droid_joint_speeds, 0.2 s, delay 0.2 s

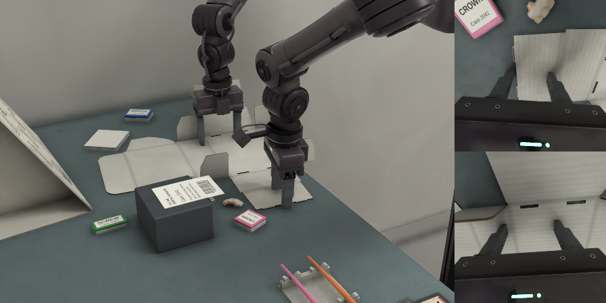R joints 78 30 -110 75 -62 -4 37, 512 -180 15, 0 -1 -100, -98 -18 0, 77. L joints 83 29 -120 96 -53 -8 -20, 423 105 15, 0 -8 -100, 8 -99 8, 56. Torso joints 796. Base. Camera 650 1084 614, -11 -89 -45, -99 14 -3

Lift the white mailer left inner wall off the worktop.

[0.00, 0.00, 0.00, 0.00, 0.00, 0.00, 0.00, 0.29, 0.00, -0.02, 0.02, -0.01, -0.02, 0.00, 0.02, 0.50, 0.000, 0.000, 0.000, 0.00]
